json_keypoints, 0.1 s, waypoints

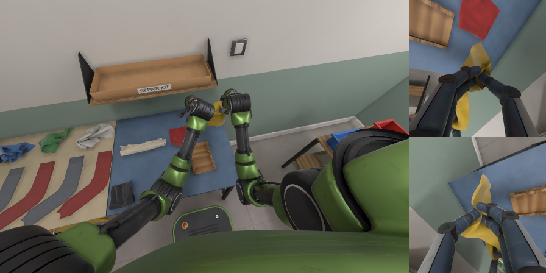R 615 -242 1026, 37 9 -92, -90 29 -34, 0, tips 0 -3 145, 12 6 147, -12 4 147. L 615 -85 1027, 37 -7 -93, 87 36 33, 0, tips 0 7 146, 12 -3 146, -12 -4 147. Base. Camera 101 -17 1632, 51 -12 -85, -23 -97 0
{"right": {"points": [570.3, -253.7, 1136.8, 624.3, -245.3, 1029.5, 606.3, -239.6, 1022.8], "thumb": [0.0, -2.6, 145.3], "index": [11.5, 6.0, 147.0], "middle": [-11.5, 3.7, 147.3]}, "left": {"points": [570.0, -76.9, 1138.0, 623.6, -81.4, 1030.3, 606.1, -88.6, 1023.7], "thumb": [0.0, 7.3, 145.9], "index": [11.5, -2.8, 146.3], "middle": [-11.5, -3.8, 147.3]}, "base": [0.0, 0.0, 0.000]}

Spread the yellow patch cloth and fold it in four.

{"right": {"points": [570.8, -253.9, 1171.5, 624.1, -244.8, 1063.9, 606.1, -239.1, 1057.4], "thumb": [0.0, 25.7, 125.8], "index": [11.5, -16.8, 133.6], "middle": [-11.5, -20.9, 133.0]}, "left": {"points": [570.9, -76.8, 1172.9, 623.7, -81.2, 1064.7, 606.1, -88.4, 1058.3], "thumb": [0.0, -22.1, 127.1], "index": [11.5, 18.6, 133.6], "middle": [-11.5, 20.8, 133.2]}, "base": [0.7, -0.3, 0.000]}
